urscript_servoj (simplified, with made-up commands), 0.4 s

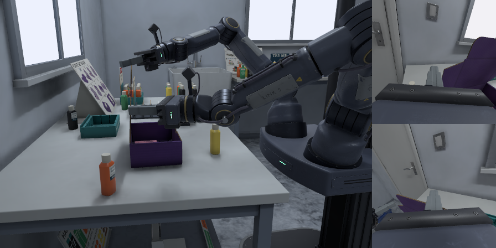R joints 19 37 46 90 30 -9 -67, 683 -60 287, 86 49 -18, 48 -87 -10, 0. L joints 38 39 42 105 -28 -31 -22, 660 187 191, 94 -35 -6, -35 -94 2, 0. Torso joints 395. Base. Camera 663 909 353, -17 -95 -27, -98 18 0
right: servoj([0.3348, 0.6437, 0.7989, 1.5653, 0.5172, -0.1547, -1.1753])
right: rq_move(255)
left: servoj([0.6611, 0.6863, 0.7403, 1.8295, -0.4937, -0.5324, -0.3888])
left: rq_move(255)
set_torso([0.395])
set_base([0.000, 0.000, 0.0000])

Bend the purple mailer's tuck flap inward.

right: servoj([0.5268, 0.6842, 1.0390, 1.7584, 0.3342, -0.3256, -1.1354])
right: rq_move(254)
left: servoj([0.6594, 0.6877, 0.7395, 1.8261, -0.4927, -0.5300, -0.3889])
set_base([0.000, 0.000, 0.0003])
